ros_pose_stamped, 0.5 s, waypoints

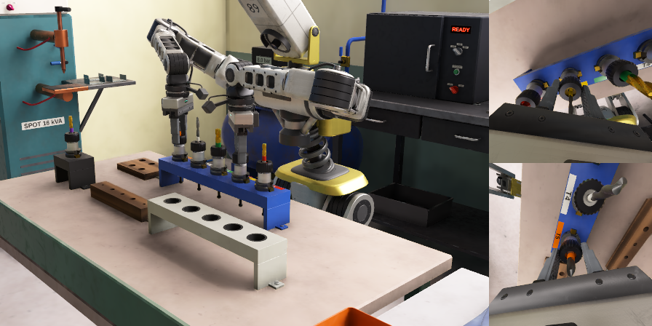R 323 -176 152, 0 1 -100, 84 54 0, 41. L 311 87 152, 0 0 -100, -50 -87 0, 41. Base. Camera 1236 1234 561, -61 -74 -28, -77 63 0
right_pose: {position: {x: 0.3229, y: -0.1758, z: 0.1521}, orientation: {x: -0.479, y: -0.878, z: -0.002, w: 0.002}}
right_gripper: {position: 0.0406}
left_pose: {position: {x: 0.3106, y: 0.0868, z: 0.1517}, orientation: {x: 0.966, y: -0.258, z: 0.001, w: 0.001}}
left_gripper: {position: 0.0411}
base: {forward: 0.0000, left: 0.0000, turn_left: 0.000}

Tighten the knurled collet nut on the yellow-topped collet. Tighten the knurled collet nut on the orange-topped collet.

right_pose: {position: {x: 0.3237, y: -0.1765, z: 0.1510}, orientation: {x: -0.644, y: -0.765, z: 0.000, w: -0.001}}
right_gripper: {position: 0.0536}
left_pose: {position: {x: 0.3103, y: 0.0868, z: 0.1510}, orientation: {x: 0.897, y: -0.442, z: -0.001, w: 0.001}}
left_gripper: {position: 0.0541}
base: {forward: 0.0000, left: -0.0001, turn_left: 0.000}
